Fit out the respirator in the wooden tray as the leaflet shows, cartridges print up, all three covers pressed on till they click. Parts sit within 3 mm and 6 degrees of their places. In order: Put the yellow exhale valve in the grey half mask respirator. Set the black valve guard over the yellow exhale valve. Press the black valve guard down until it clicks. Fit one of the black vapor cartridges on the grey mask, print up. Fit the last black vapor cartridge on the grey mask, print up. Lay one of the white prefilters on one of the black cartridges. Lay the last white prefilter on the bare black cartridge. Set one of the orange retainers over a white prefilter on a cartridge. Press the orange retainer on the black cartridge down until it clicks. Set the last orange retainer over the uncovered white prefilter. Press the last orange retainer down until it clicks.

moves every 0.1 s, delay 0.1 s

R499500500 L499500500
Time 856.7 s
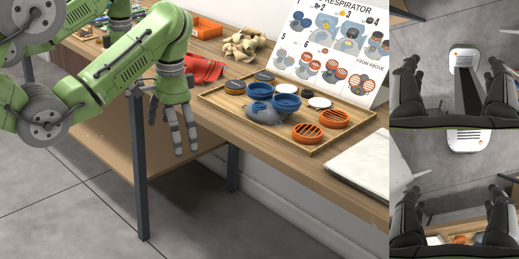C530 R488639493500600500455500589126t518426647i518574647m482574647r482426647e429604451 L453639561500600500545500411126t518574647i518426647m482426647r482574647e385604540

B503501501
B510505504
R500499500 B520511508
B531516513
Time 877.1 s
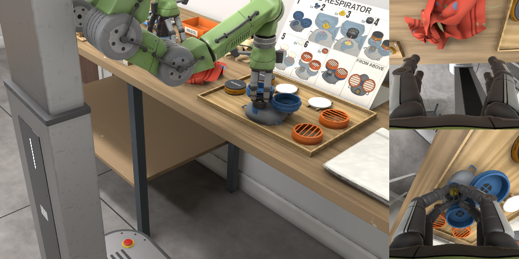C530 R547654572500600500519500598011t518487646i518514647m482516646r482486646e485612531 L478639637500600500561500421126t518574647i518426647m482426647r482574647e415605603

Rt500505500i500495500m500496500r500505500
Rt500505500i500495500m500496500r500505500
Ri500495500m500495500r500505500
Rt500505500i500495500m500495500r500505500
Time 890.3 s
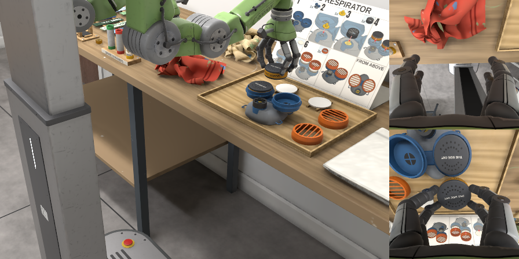C530 R563644596501600501433499574056t519464646i518536646m482535647r482465647e505603547 L478639637500600500561500421126t518574647i518426647m482426647r482574647e415605603

R505490442
R504498454
R503507466
R501512481
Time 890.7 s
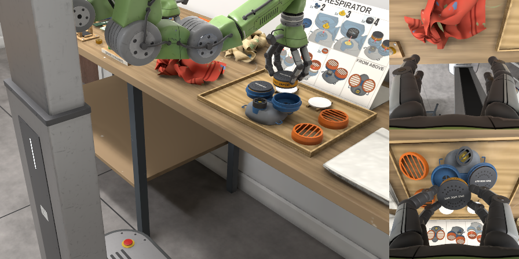C530 R566642575500600501433499574056t519464646i518536646m482535647r482465647e501603539 L478639637500600500561500421126t518574647i518426647m482426647r482574647e415605603

R500513492
R499508498
hold
hold
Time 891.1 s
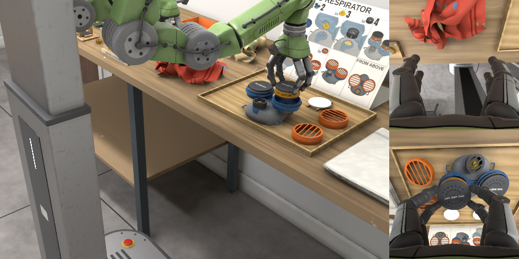C530 R566646572500600500433500574056t519464646i518536646m482535647r482465647e500605538 L478639637500600500561500421126t518574647i518426647m482426647r482574647e415605603

R499499499
hold
hold
hold
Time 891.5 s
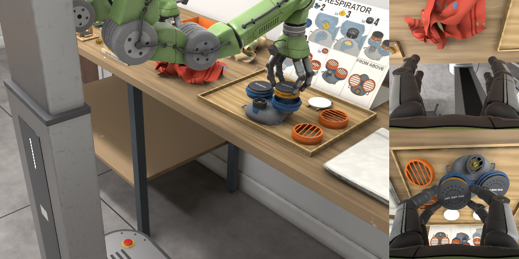C530 R566646572500600500433500574056t519464646i518536646m482535647r482465647e500605538 L478639637500600500561500421126t518574647i518426647m482426647r482574647e415605603

R500503500
R500508501
R500512501
R500514501
R500512500
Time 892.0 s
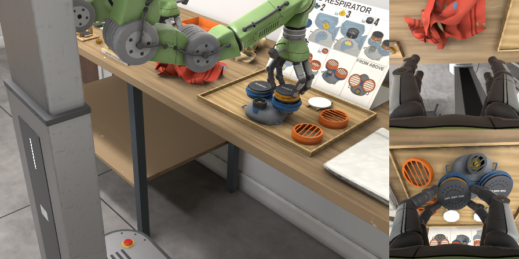C530 R567650572500600500433500574056t519464646i518536646m482535647r482465647e500608538 L478639637500600500561500421126t518574647i518426647m482426647r482574647e415605603

R499509500t500508499i500488498m500488498r500512498
R499505499t500503500i500496500m500496500r500504500
Rt500499500i500501500m500501500r500499500
R499500499t500499500i500501500m500501500r500499500
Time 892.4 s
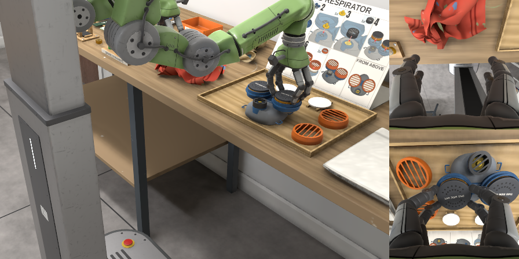C530 R567654572500600500433500574057t519464647i518536647m482536647r482464647e500609538 L478639637500600500561500421126t518574647i518426647m482426647r482574647e415605603

Rt500498500i500502500m500502500r500498500
Rt500498500i500502500m500502500r500498500
Rt500496500i500504500m500504500r500496500
hold
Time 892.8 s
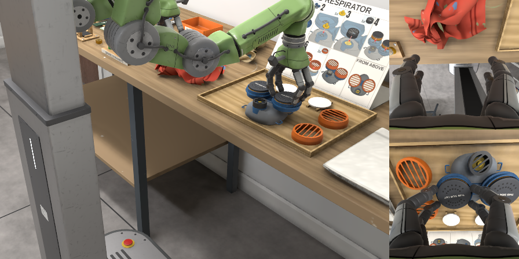C530 R567654572500600500433500574061t519461647i518538647m482538647r482462647e500609538 L478639637500600500561500421126t518574647i518426647m482426647r482574647e415605603

hold
hold
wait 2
R501493501
R504487503t500499500i500502500m500502500r500498500
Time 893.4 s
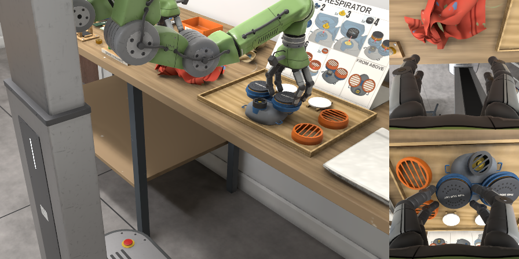C530 R567654572500600500433500574067t519458647i518541646m482541647r482459647e500609538 L478639637500600500561500421126t518574647i518426647m482426647r482574647e415605603

R513487509500498500500
R524494516500496500500
R537500525500495500500e536487520
R546505532500495500500e544485525
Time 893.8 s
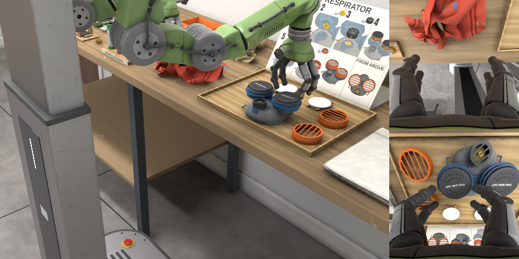C530 R574650577500600500431500572069t519458647i518543646m482542647r482457647e510605544 L478639637500600500561500421126t518574647i518426647m482426647r482574647e415605603

R548507533501494499500e545484526
R544510530501494499500e541487524 Le500499500
R532516522501496498500
R520522514501498498500
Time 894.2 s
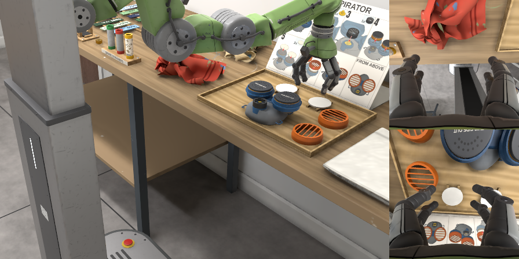C530 R593654590499600499425499566069t519458647i518543646m482543647r482457647e527599554 L478639637500600500561500421126t518574647i518426647m482426647r482574647e414605603

R508522506
R502516502
hold
R499503500
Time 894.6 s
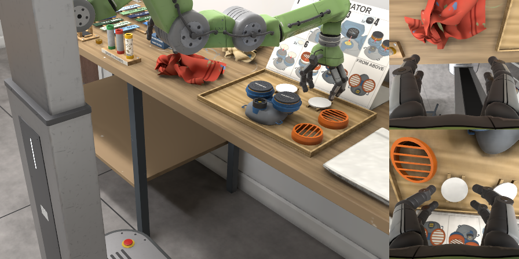C530 R596662593500600500425500566069t519458647i518543646m482543647r482457647e529601555 L478639637500600500561500421126t518574647i518426647m482426647r482574647e414604603

hold
hold
hold
R500506501
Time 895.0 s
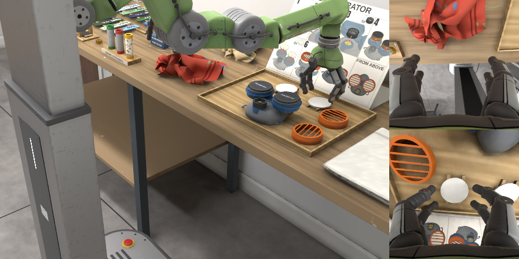C530 R596663593500600500425500566069t519458647i518543646m482543647r482457647e529601555 L478639637500600500561500421126t518574647i518426647m482426647r482574647e414604603

R500514502500499500500
R500517501
R500514500t500503500i500497500m500497500r500503500
R499509500t500505500i500495500m500495500r500505500
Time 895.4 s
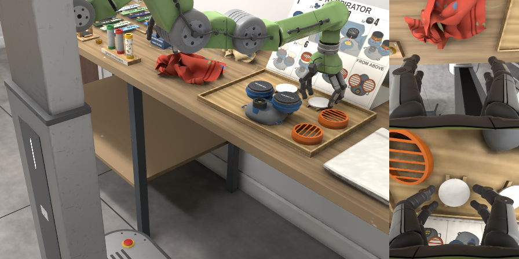C530 R597669594500600500424500565069t519458647i518543646m482542647r482457647e530602556 L478639637500600500561500421126t518574647i518426647m482426647r482574647e414604603

R499504500
R499500500t500505500i500495500m500495500r500505500
Rt500504500i500495500m500495500r500505500
Ri500494499m500494499r500506499
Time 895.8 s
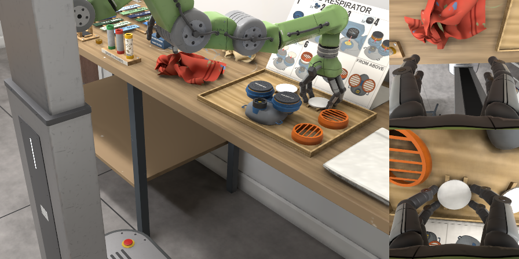C530 R597670594500600500424500565059t519463647i518538647m482537647r482463647e530603556 L478639637500600500561500421126t518574647i518426647m482426647r482574647e414604603

Rt500507499i500490499m500490498r500510498
R499498499t500510498i500486498m500486497r500513497
R498492499m500488498r500512498
R496483499
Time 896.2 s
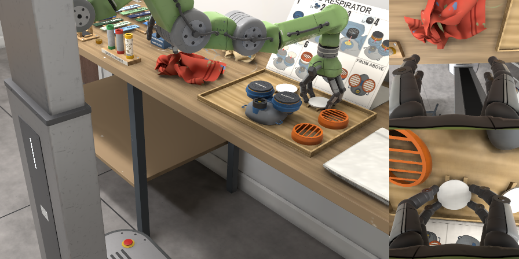C530 R597669594500600500424500565056t519464646i518536646m482535646r482465646e529603555 L478639637500600500561500421126t518574647i518426647m482426647r482574647e414604603

R490469499500501500500
R480460499500502500500
R463462498500503500500
R448470497500504501500
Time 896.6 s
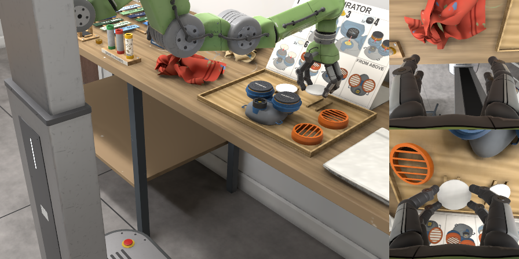C530 R589655593501600501426500567056t519464646i518536646m482535646r482465646e523602553 L478639637500600500561500421126t518574647i518426647m482426647r482574647e414604603

R439478496499505501500
R437483496499505501500
R439487496499505501500
R444489497500504501500
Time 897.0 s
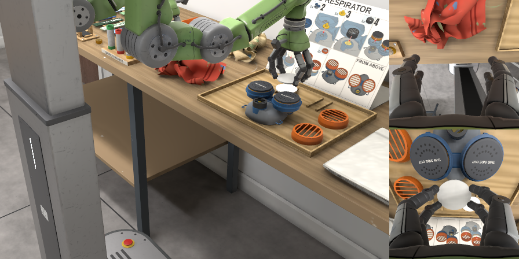C530 R564648591501600501430501572056t519464646i518536646m482535646r482465646e504606546 L478639637500600500561500421126t518574647i518426647m482426647r482574647e415604603

R454493497500503502500
R465498497499503502500
R479505499
R490509499
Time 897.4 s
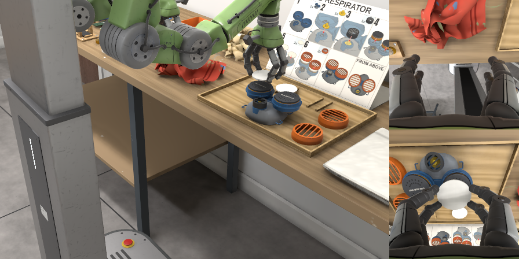C530 R550647590501600500433501575056t519464646i518536646m482535646r482465646e494607541 L478639637500600500561500421126t518574647i518426647m482426647r482574647e415604603

R497507500
R499503499
hold
hold
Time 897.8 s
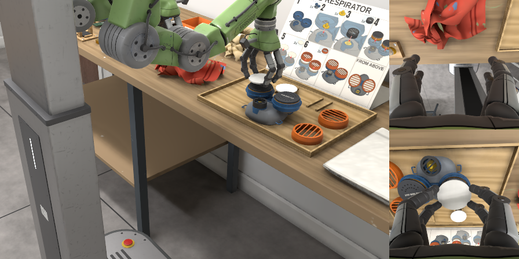C530 R549649590500600500433500575056t519464646i518536646m482535646r482465646e494608541 L478639637500600500561500421126t518574647i518426647m482426647r482574647e415604603

hold
hold
hold
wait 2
R500504501e500499500
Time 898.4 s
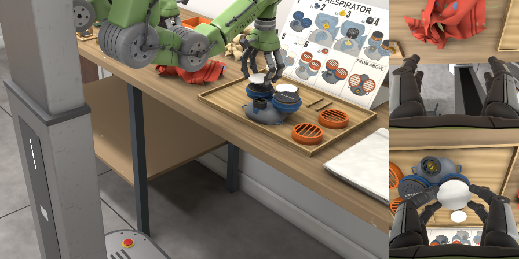C530 R549649590500600500433500575056t519464646i518536646m482535646r482465646e494608541 L478639637500600500561500421126t518574647i518426647m482426647r482574647e415604603

R501509502
R501511502
R501510501t499507499i500490499m500491499r500508499
R500506500t500502500i500497500m500497500r500503500
